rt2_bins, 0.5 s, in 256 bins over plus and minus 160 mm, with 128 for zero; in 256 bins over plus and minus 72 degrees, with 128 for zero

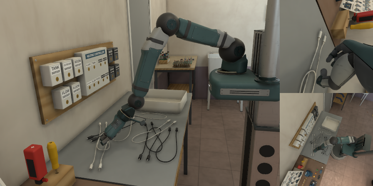R 605 292 64, 54 -26 -80, 32 94 -9, 12, tips 18 28 106, 18 66 107, 6 44 74. Base. Camera 173 1135 566, 28 -92 -28, -96 -28 -5

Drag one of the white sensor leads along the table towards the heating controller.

0 164 121 119 132 115 126 222 128 128 128 128 128 128 128 128 128 128 128 128
